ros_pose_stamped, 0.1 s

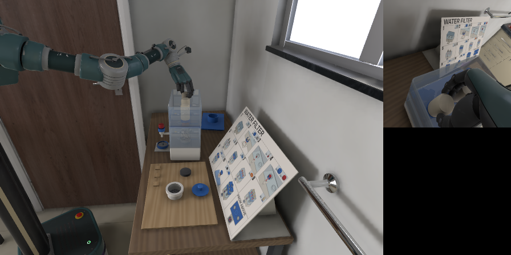R 709 -242 266, 14 10 -98, -3 -99 -11, 34, tips 13 22 124, 24 71 125, 6 71 125, -10 40 58, -21 39 53. Base. Camera 138 -1043 628, 53 70 -49, 80 -60 0
pose: {position: {x: 0.7090, y: -0.2420, z: 0.2665}, orientation: {x: -0.996, y: 0.021, z: -0.071, w: 0.052}}
gripper: {position: 0.0339}
thumb: {thumb_x: 0.0132, thumb_y: 0.0223, thumb_z: 0.1242}
index: {index_x: 0.0235, index_y: 0.0709, index_z: 0.1249}
middle: {middle_x: 0.0060, middle_y: 0.0714, middle_z: 0.1248}
ring: {ring_x: -0.0096, ring_y: 0.0404, ring_z: 0.0584}
little: {little_x: -0.0209, little_y: 0.0392, little_z: 0.0530}
base: {forward: 0.0000, left: 0.0000, turn_left: 0.000}

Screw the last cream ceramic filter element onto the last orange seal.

pose: {position: {x: 0.7094, y: -0.2423, z: 0.2675}, orientation: {x: -0.996, y: -0.027, z: -0.067, w: 0.052}}
gripper: {position: 0.0321}
thumb: {thumb_x: 0.0132, thumb_y: 0.0213, thumb_z: 0.1242}
index: {index_x: 0.0235, index_y: 0.0719, index_z: 0.1249}
middle: {middle_x: 0.0060, middle_y: 0.0724, middle_z: 0.1248}
ring: {ring_x: -0.0097, ring_y: 0.0402, ring_z: 0.0602}
little: {little_x: -0.0209, little_y: 0.0392, little_z: 0.0540}
base: {forward: 0.0001, left: -0.0001, turn_left: 0.000}
